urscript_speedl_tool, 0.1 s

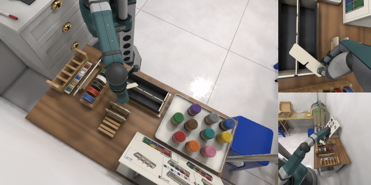R -39 753 317, -21 79 57, 27 61 -75, 0, tips 15 38 123, 21 51 125, 4 51 125. Base. Camera 1632, 6 92 38, 100 -7 0

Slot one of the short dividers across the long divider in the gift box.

speedl(in_tool([0.010, -0.052, -0.047, -0.31, -0.05, -0.01]), a=5)
rq_move(255)
set_thumb([0.000, 0.000, 0.000])
set_index([0.000, 0.000, 0.000])
set_middle([0.000, 0.000, 0.000])
set_base([0.000, 0.000, 0.00])
